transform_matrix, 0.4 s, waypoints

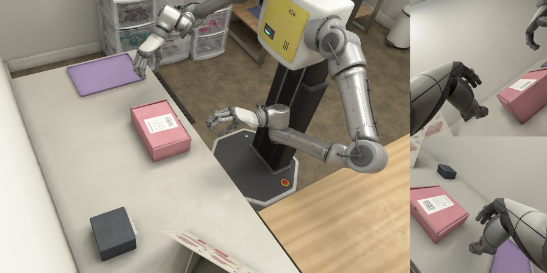R 574 -200 168, 10 15 -98, 95 29 14, 59, tips 12 14 134, 25 88 136, 6 89 136, -11 89 131. L 484 170 164, 73 -23 -64, -61 19 -77, 60, tips 12 -13 134, 25 -88 136, 7 -89 136, -11 -89 131. Base. Camera 1047 842 1095, -41 -52 -75, -86 50 11
right matrix: -0.302 0.948 0.098 0.574 0.947 0.287 0.145 -0.200 0.109 0.137 -0.985 0.168; gripper: 0.059; thumb: 0.012 0.014 0.134; index: 0.025 0.088 0.136; middle: 0.006 0.089 0.136; ring: -0.011 0.089 0.131
left matrix: -0.301 -0.614 0.730 0.484 -0.954 0.195 -0.230 0.170 -0.001 -0.765 -0.644 0.164; gripper: 0.060; thumb: 0.012 -0.013 0.134; index: 0.025 -0.088 0.136; middle: 0.007 -0.089 0.136; ring: -0.011 -0.089 0.131
base: 0.000 0.000 0.000

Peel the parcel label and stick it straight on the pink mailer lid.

right matrix: -0.299 0.949 0.102 0.574 0.948 0.284 0.144 -0.205 0.107 0.139 -0.984 0.169; thumb: 0.013 0.013 0.134; index: 0.025 0.089 0.136
left matrix: -0.300 -0.614 0.730 0.484 -0.954 0.194 -0.230 0.170 0.000 -0.765 -0.644 0.163; thumb: 0.013 -0.013 0.135; index: 0.025 -0.089 0.136
